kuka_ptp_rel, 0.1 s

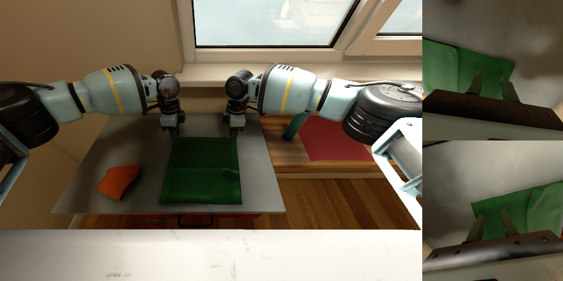R joints 113 17 -100 74 99 -84 -33, 543 -85 208, -15 0 -99, -99 2 15, 36. L joints 113 24 -100 77 98 -85 -38, 546 140 206, -15 1 -99, 99 -1 -15, 36. Torso joints 428. Base. Head 0 52. Camera 177 0 653, 62 0 -79, 0 -100 0

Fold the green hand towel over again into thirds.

R: PTP_REL {A1 0.31, A2 -0.96, A3 -0.99, A4 -2.23, A5 -0.26, A6 1.46, A7 -1.26}
L: PTP_REL {A1 -0.14, A2 -0.75, A3 -0.16, A4 -1.58, A5 -1.29, A6 1.15, A7 -0.58}
